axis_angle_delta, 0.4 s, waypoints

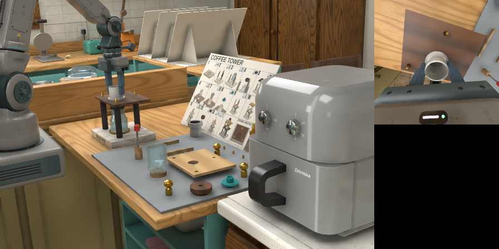R 444 151 1071, 1 0 -100, 37 -93 0, 48. Base. Camera -154 -1482 1422, 46 85 -27, 87 -48 -5

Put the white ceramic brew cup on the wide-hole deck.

position: 0.0 0.0 0.0; rotation: -0.22 -0.97 0.10 0.1; gripper: 6.0
base: 0.0 0.0 0.0
